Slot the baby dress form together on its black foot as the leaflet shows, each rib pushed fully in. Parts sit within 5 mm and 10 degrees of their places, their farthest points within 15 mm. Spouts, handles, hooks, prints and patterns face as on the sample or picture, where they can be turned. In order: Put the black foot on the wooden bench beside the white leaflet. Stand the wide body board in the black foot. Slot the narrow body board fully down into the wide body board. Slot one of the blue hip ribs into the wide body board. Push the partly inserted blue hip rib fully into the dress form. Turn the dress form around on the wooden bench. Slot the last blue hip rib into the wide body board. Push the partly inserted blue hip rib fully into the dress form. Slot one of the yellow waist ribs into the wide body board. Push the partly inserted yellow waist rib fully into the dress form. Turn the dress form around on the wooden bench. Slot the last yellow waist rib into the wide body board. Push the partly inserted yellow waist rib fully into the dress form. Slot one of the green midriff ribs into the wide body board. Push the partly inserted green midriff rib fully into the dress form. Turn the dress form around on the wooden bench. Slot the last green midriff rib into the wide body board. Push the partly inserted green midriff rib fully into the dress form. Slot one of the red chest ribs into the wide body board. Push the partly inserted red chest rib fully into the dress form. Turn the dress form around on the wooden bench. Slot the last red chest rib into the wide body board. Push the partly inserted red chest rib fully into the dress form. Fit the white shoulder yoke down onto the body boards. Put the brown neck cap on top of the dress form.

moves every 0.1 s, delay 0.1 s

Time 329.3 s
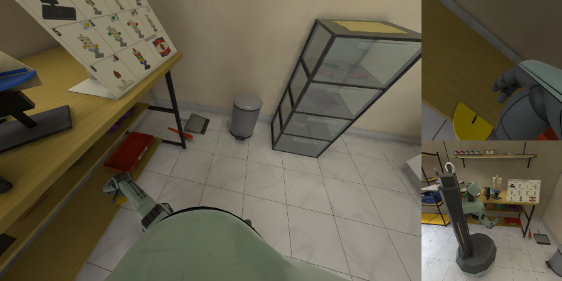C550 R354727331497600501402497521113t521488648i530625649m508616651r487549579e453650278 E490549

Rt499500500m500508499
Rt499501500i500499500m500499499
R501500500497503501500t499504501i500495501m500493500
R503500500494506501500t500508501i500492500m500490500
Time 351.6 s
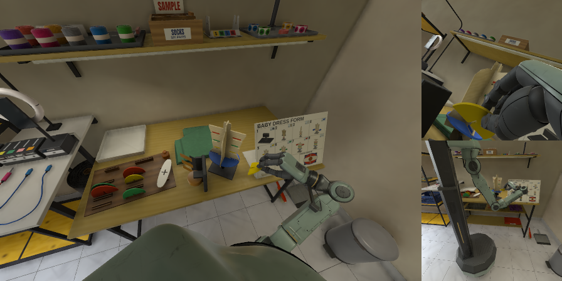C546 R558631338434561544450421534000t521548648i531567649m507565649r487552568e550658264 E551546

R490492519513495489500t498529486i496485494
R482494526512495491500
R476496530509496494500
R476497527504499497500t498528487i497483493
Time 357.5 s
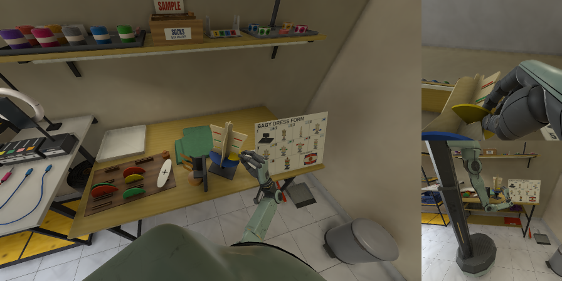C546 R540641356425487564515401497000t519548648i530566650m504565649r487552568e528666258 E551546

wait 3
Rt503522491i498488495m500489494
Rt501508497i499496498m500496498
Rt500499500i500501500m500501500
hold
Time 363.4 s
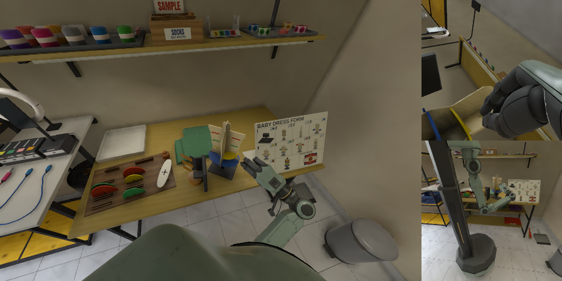C546 R539632340457525587439421493000t520551648i530563650m508562650r487549573e522669246 E551546

R484497494504507484500
R485499495504507484500
R485499496504507484500
R485499497504507484500
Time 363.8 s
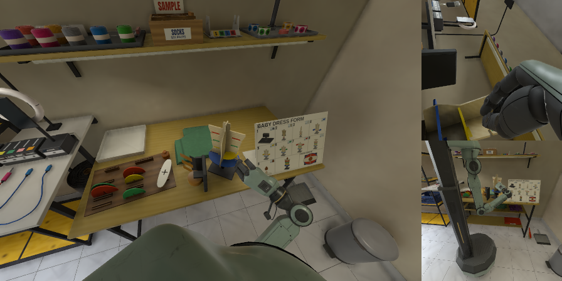C546 R533632338475528593421439497000t520551648i530563650m508562650r487549573e515670241 E551546

R485499498503507484500
R485499499503507484500
R485500501504507484500
R485501503503506484500
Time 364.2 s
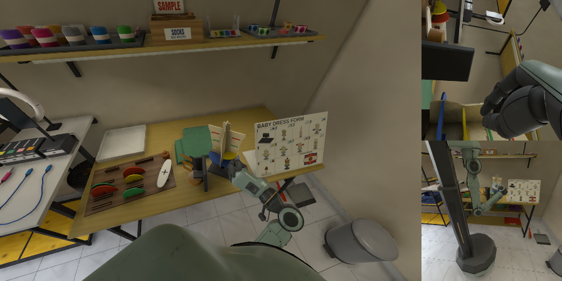C546 R527631338492527596408460504000t520551648i530563650m508562650r487549573e508670235 E551546

R487502505502506485500
R490502507502506487500
R492502508501505490500
R495501507501503493500
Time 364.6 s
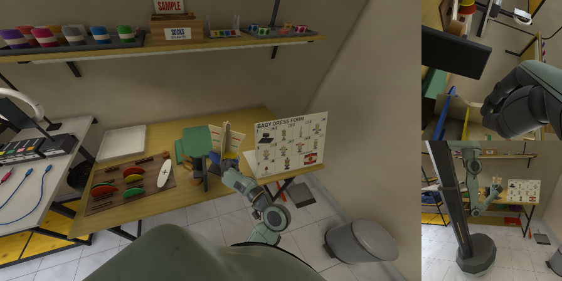C546 R523632341506525597403479512000t520551648i530563650m508562650r487549573e505670231 E551546

hold
hold
hold
Rt500501500i501504501m500499499
Rt500483504i504527503m501508501r500499507
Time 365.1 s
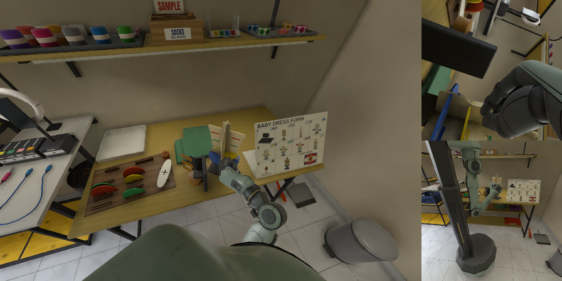C546 R522632342508524597402482512000t520551648i530564650m508562650r487549573e505669230 E551546

Rt499449502i505558497m501550502r498507533
Rt499426490i500579481m499579488r496546559
Rt498432482i497563476m496580477r497593547
Rt500452476i493531482m496544478r499593518
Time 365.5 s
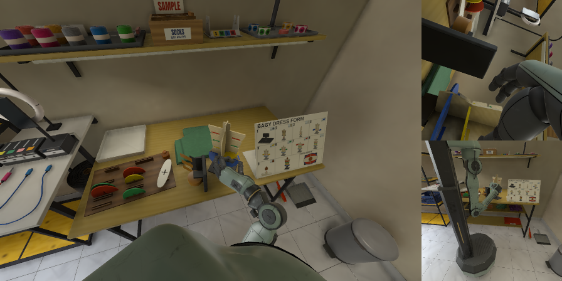C546 R522632342508524597402482512115t519482644i533642637m507636642r483591634e505669230 E551546

Rt499476483i494509492m498515488
Rt502490491i496505495m499506494r501521491
Rt501496496i499505496m500504496r500511493
hold
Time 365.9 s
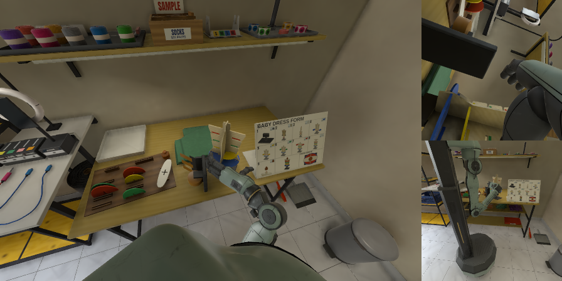C546 R522632342508524597402482512115t519457627i527654627m505655628r484651626e505669230 E551546

Rm500501499
R500501504500501500500t500504502i500496504m500496504r500497504
R500504511t500507506i500493507m500492507r500492508
R501505516t500510510i500490510m500489510r500489510
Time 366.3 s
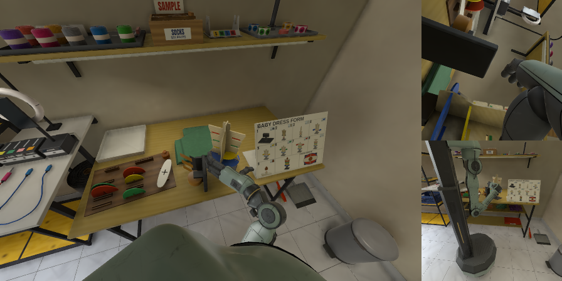C546 R523633344509524597403482513115t519460628i527652630m505652631r484652627e506670231 E551546

R502505519499500500500t500512510i500489510m500489510r500488510
R502506520t500512508i500488509m500489509r500489509
R501506519t500509505i500488508m500489508r500489508
R501505518i500489507m500489507r500489507
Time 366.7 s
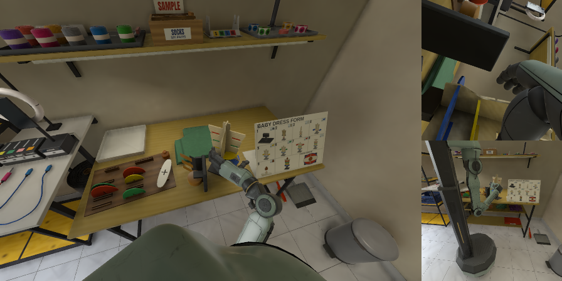C546 R523635353509525596403482514115t519474640i527638642m505638643r484638639e510670236 E551546

R502504517t500503502i500489507m500489507r500489507
R502503512500499500500t500502501i500489506m500489505r500489505
R502502504501497502500t500503502i500488504m500489503r500489503
R502500500501497502500t500506503i500488502m500489501r500489501
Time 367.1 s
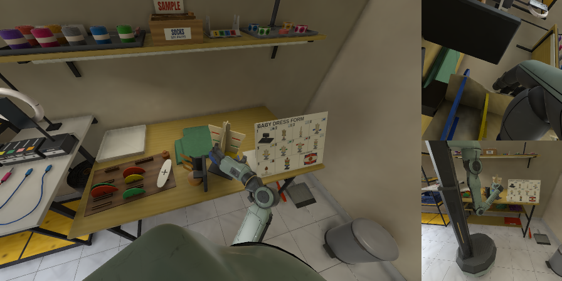C546 R524637358506525597403480511115t519479643i527621650m505622650r484622646e512670239 E551546

R501499499501498501500t500508505i500490500m500489500r500489500
Rt500510505i500491500m500489500r500489500
R499501500500499501500t500511504i500491500m500489500r500489500
Rt500512502i500490500m500489500r500489500
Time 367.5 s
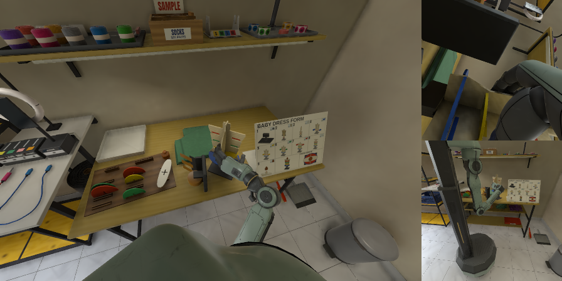C546 R524637358504524597403479509102t519488648i527610650m505610650r484610646e513670240 E551546

R500500500500499500500t500510501i500489500m500489500r500489500
R500500501500499500500t500509500i500489500m500489500r500502500
R500500501500499501500t500509500i500489500m500489500
Rt500510500i500489500m500489500
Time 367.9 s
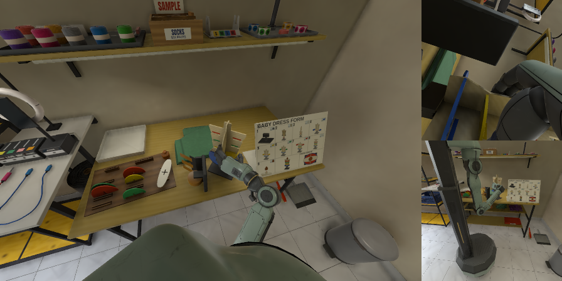C546 R524637358502524597403479508077t519500649i527596650m505597650r484606646e513670240 E551546

Rt501500500i500498500m500499500r500501500
Rt500506501i500498500m500498499
Rt501518501i500493499m500496499r500498500
Rt500510501i500496500m500497500r500499500
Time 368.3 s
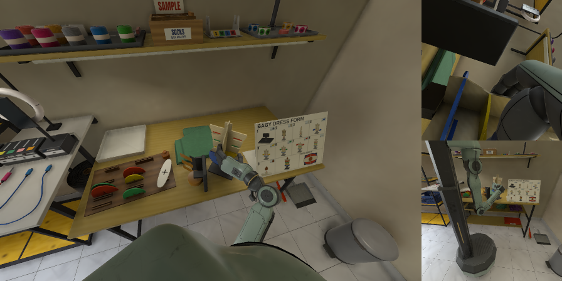C546 R524637358502524597403478508069t519505649i527592650m505595650r484607646e513670240 E551546

Rt500498499i500501500m500499500r500501500
Rt500496499m500500501r500502500
Ri500501500m500501500r500502500
Rt500497500i500501500r500502500
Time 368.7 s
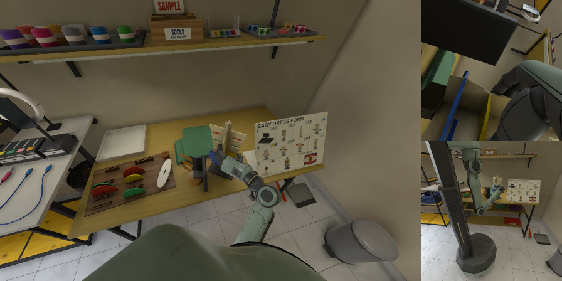C546 R524637358502524597403478508073t519502649i527593650m505596650r484609646e513670240 E551546

Ri500502500m500502500r500502500
Rt500495500i500506500m500505500r500506500
Rt501492500i500512500m500511500r500509500
Rt501492500i500515500m500515499r500508500
Rt500496500i500513500
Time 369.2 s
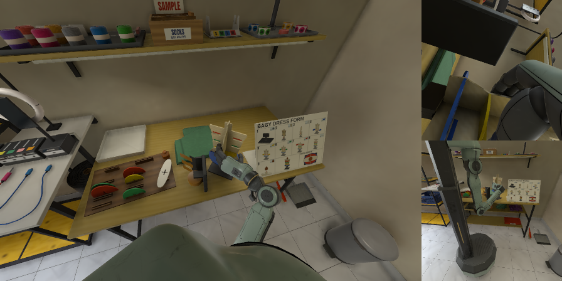C546 R524637358502524597403478508093t520494649i527605650m505606650r484617646e513670241 E551546

Rr500500499
Rt500502500r500498500
Rt500503500
Rt500503500r500498500
Rt500503500r500497500
Rr500497500
Rt500502500
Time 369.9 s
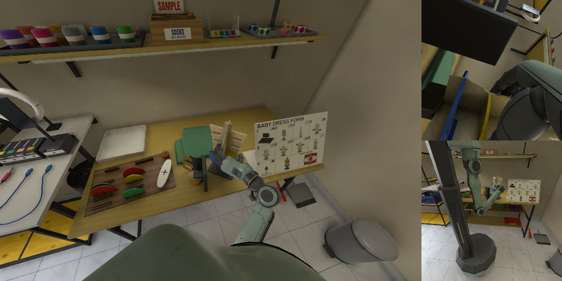C546 R524637358502524597403478508095t520498649i527612650m505612650r484614646e513670241 E551546

Rt500503500
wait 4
R500499496
R499497488
R499495483
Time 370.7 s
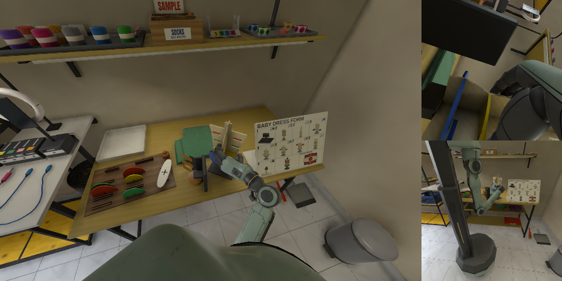C546 R524637357502524597403478508093t520500649i527612650m505612650r484614646e512670239 E551546

R500495482
R500496482
R500496483
R500496483
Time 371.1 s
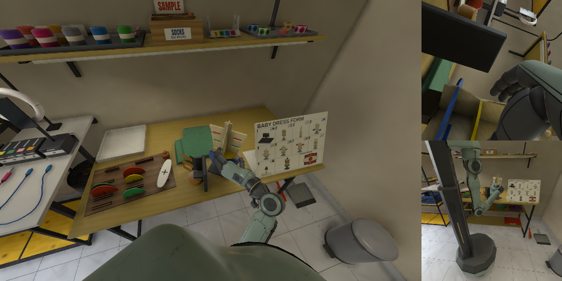C546 R523635349502524597403478508093t520500649i527612650m505612650r484614646e509670235 E551546

R499496482
R499497486
hold
hold
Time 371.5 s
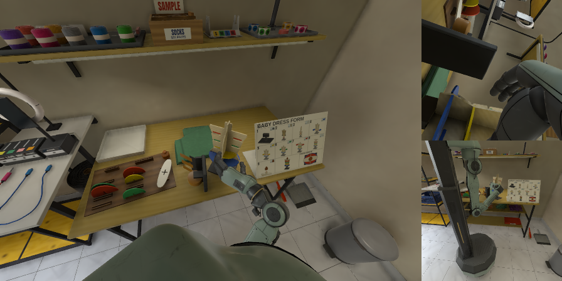C546 R523633342502524597403478508093t520500649i527612650m505612650r484614646e506670232 E551546

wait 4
R500500500
hold
hold
R500498500
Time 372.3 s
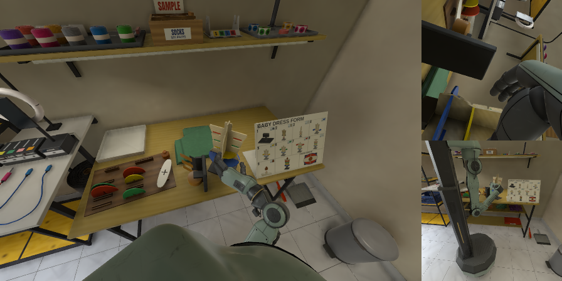C546 R523633342502524597403478508093t520500649i527612650m505612650r484614646e507670232 E551546

R500494500e500494500
R500488500e499487499
R500482500e499481499
R500477500e501479501
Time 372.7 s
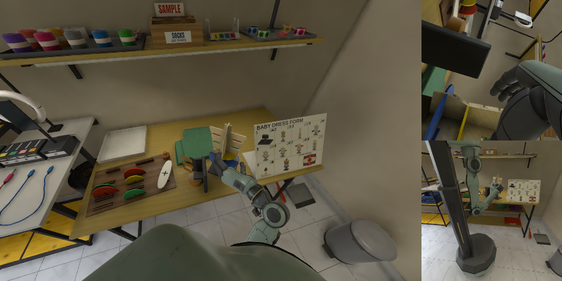C546 R523633342502524597403478508093t520500649i527612650m505612650r484614646e507670232 E551546

R500474500e502479502
R500475500e502479502
R500478500e500479500
R500479500e499479499
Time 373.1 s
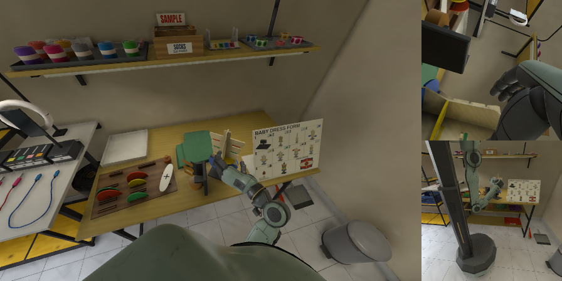C546 R523631342502524597403478508093t520500649i527612650m505612650r484614646e507670233 E551546

R500478500e500479500
R500478500e500479500
R500480500e499479499
R500480500e499479499
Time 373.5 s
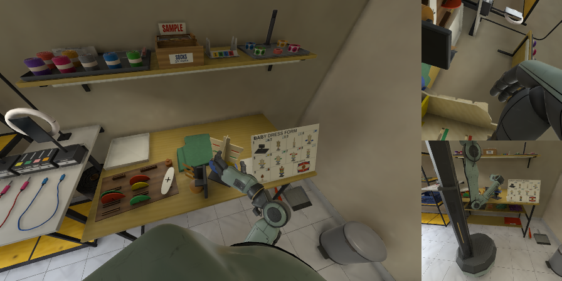C546 R523631342502524597403478508093t520500649i527612650m505612650r484614646e507670233 E551546

R500479500e499479499
R500479500e499479499
R500479500e499479499
R500481500e498479498
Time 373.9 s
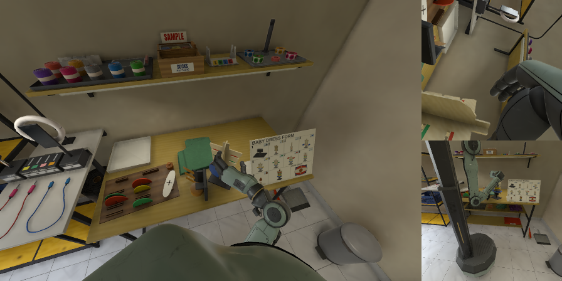C546 R523632342502524597403478508093t520500649i527612650m505612650r484614646e507670233 E551546

R500486500e497479496
R500492500e497487497
hold
hold
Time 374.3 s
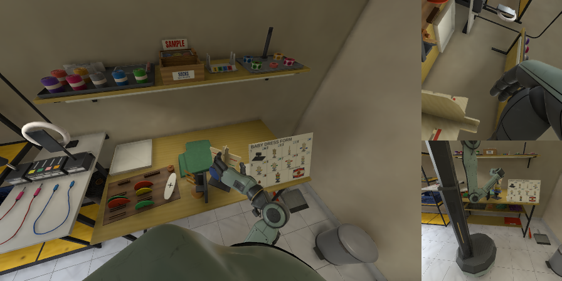C546 R523633342502524597403478508093t520500649i527612650m505612650r484614646e506670232 E551546

hold
B494500500
B482500500
R498499498 B468500500
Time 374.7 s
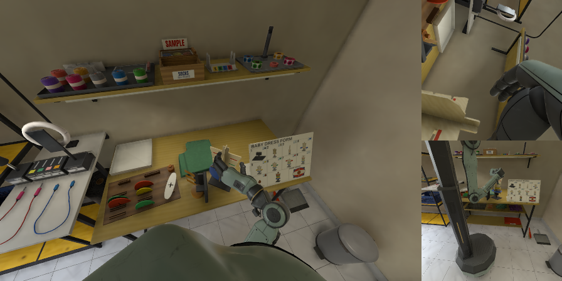C546 R523634342502524597403478507093t520500649i527612650m505612650r484614646e506670232 E551546

B458500500
B451500500
B448500500
B450500500
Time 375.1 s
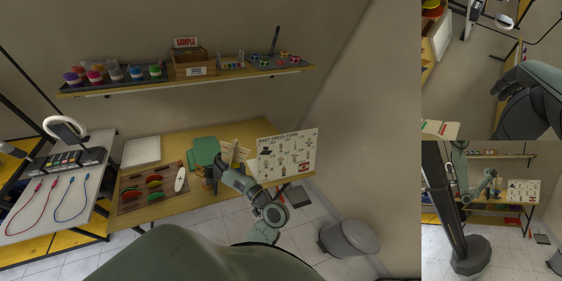C546 R523633342502524597403478507093t520500649i527612650m505612650r484614646e507670232 E551546

B456500499
B465500499
B477500500
hold
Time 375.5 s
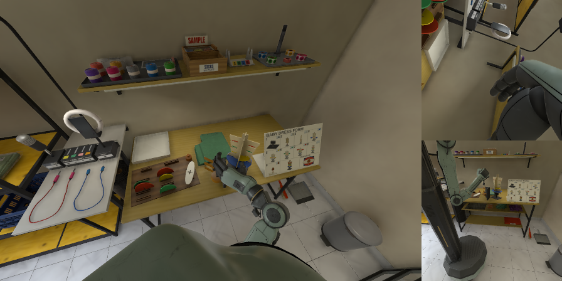C546 R523633342502524597403479508093t520500649i527612650m505612650r484614646e507670233 E551546

B498500504
B500500510
B498500517
B497500524
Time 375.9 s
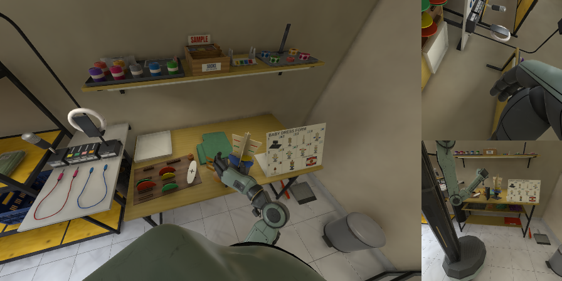C546 R523633342502524597403478507093t520500649i527612650m505612650r484614646e506670232 E551546

B495500531
R499500500 B494500537
B494500543
B494500548
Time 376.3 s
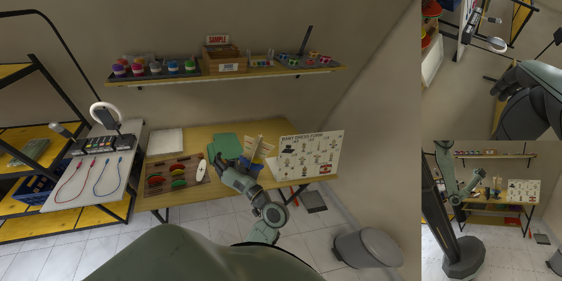C546 R523633342502524597403478508093t520500649i527612650m505612650r484614646e506670232 E551546

B493500553
B492500557
B491500561
B491500564
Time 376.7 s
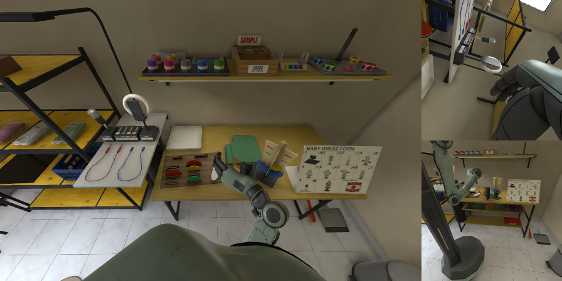C546 R523633342502524597403478508093t520500649i527612650m505612650r484614646e506670232 E551546

B491499566
B491499567
B490499567
R499500500 B490499567
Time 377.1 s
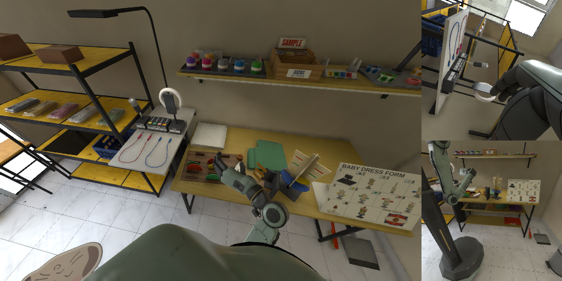C546 R523633342502524597403478508093t520500649i527612650m505612650r484614646e506670232 E551546

B490499567
B491499566
B491499564
B492499560
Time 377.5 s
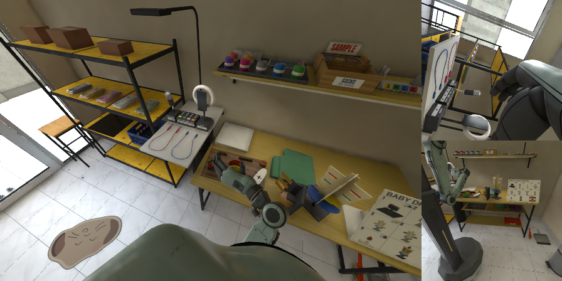C546 R523633342502524597403478508093t520500649i527612650m505612650r484614646e506670232 E551546

R501499500 B492499556
B493500552
B493500548
B494500543
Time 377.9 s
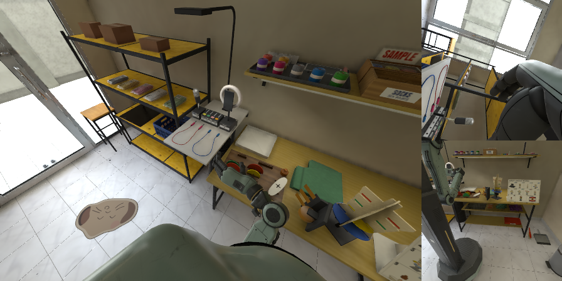C546 R523633342502524597403478508093t520500649i527612650m505612650r484614646e506670232 E551546

B495500537
B496500531
B496500525
R501500500 B497500518
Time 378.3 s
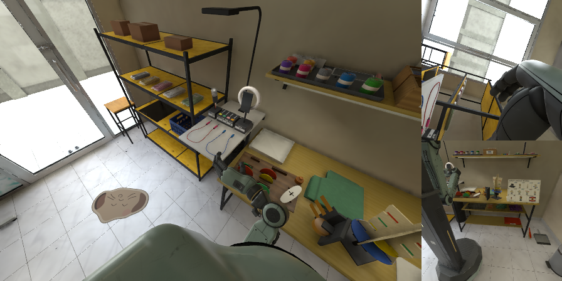C546 R523633342502524597403478508093t520500649i527612650m505612650r484614646e506670232 E551546

R501500499 B499500510
hold
hold
hold
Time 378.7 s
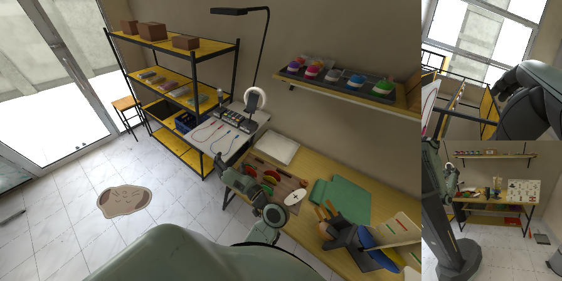C546 R523633342502524597403478508093t520500649i527612650m505612650r484614646e506670232 E551546

R500500500
hold
hold
E498500
E482500
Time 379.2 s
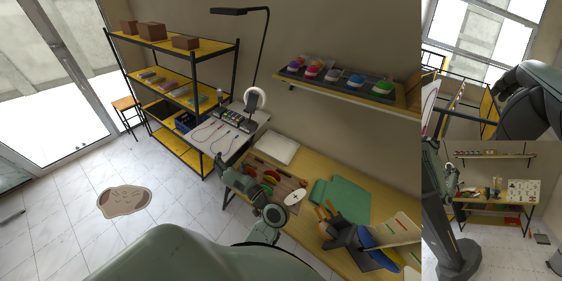C546 R523633342502524597403478507093t520500649i527612650m505612650r484614646e506670232 E551546

E454501
E420502
E390504
E369504
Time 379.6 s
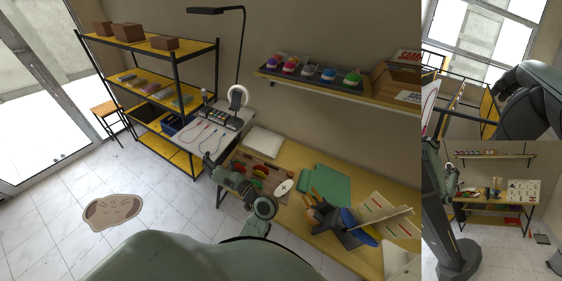C546 R498633344481524595403478486093t520500649i527612650m505612650r484614646e506670233 E538546

E360505
E364504
E380504
E408503
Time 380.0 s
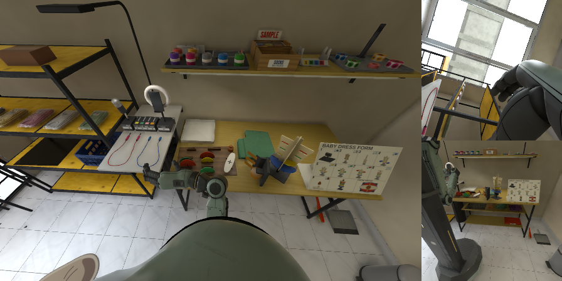C548 R435633323431524568428478435093t520500649i527612650m505612650r484614646e503669235 E504547

E443502
hold
hold
hold
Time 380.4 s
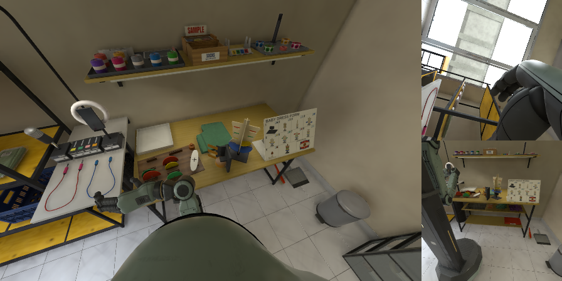C548 R413632303416524549446478418093t520500649i527612650m505612650r484614646e501669236 E489548

hold
hold
hold
R506499507497503501500m500498500
R513498514494507501500t500504500i500496500m500495500r500496500
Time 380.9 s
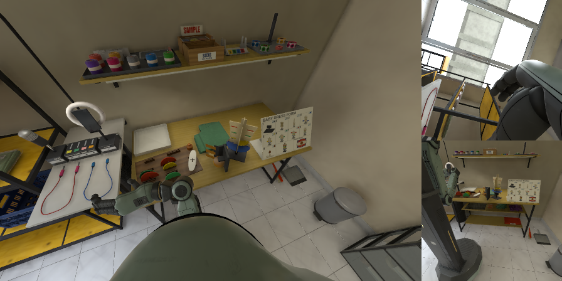C548 R414632304416525549446476419093t520500649i527612650m505612650r484614646e501669235 E489548

R519497521491511501500t500507500i500493500m500492500r500492500
R523496526489513502500t500510500i500490500m500490500r500490500
R525496529488514502500t500509500i500491500m500495500r500491500
R526496530488515502500t500503500i500496500m500495500r500496500
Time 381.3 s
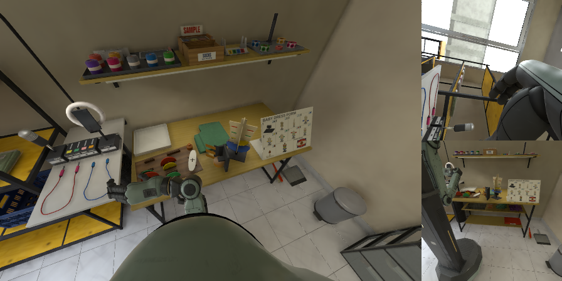C548 R424631315425532559433463435073t520510649i527602650m505602650r484603646e500669235 E489548

R526495530488515503500t500503500i500497500r500497500
R527496530488515503500t500504500i500498500
R528496530488515503500t500499500i500499500
R528496531488516503500t499500500
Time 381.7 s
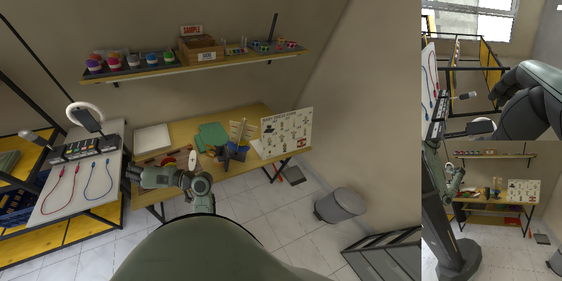C548 R436630329438540567424450459067t520513649i527600650m505600650r484601646e499669237 E489548

R528496530488516503500
R529496529489516504500t500501500
R529496529489515504500
R530496529489515504500
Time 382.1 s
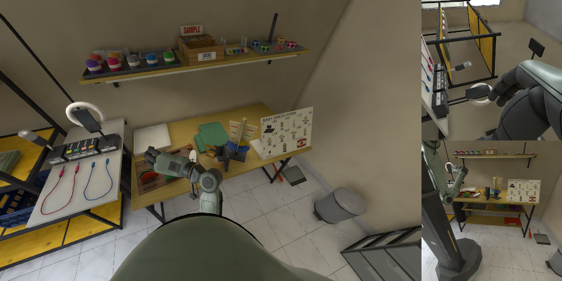C548 R449629342451550571421441487068t519512649i527600650m505600650r484601646e499669242 E489548

R530496528489516504500
R530496527489516503500
R530495525489516503500
R530495525490516504500
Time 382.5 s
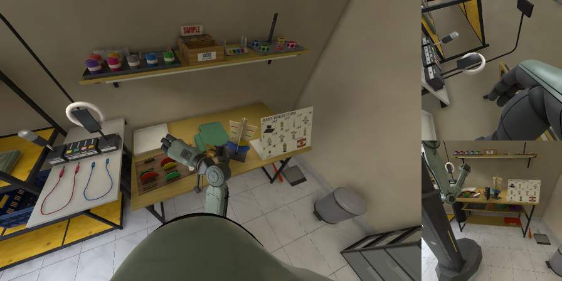C548 R463627353464560572425436516068t519512649i527600650m505600650r484601646e500669250 E489548

R530495525490517504500
R530495524490517504500
R530494523490517504500
R530495523490516503500
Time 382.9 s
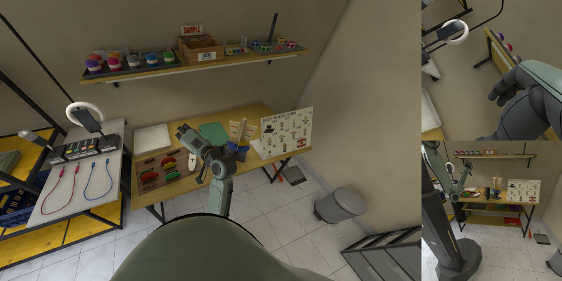C548 R477626364477569569436436543068t519512649i527600650m505600650r484601646e502668258 E489548

R530495523491516503500
R530495523491517504500
R529495522491517504500
R529495521491517504500
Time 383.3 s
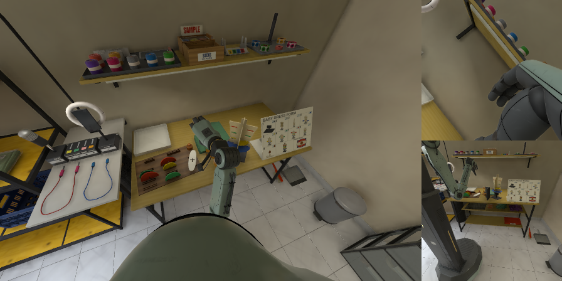C548 R491624374489578562453441566068t520512649i527600650m505600650r484601646e505665270 E489548

R529495521491517504500
R529495522491517504500
R529495522491517504500
R528495521492517504500
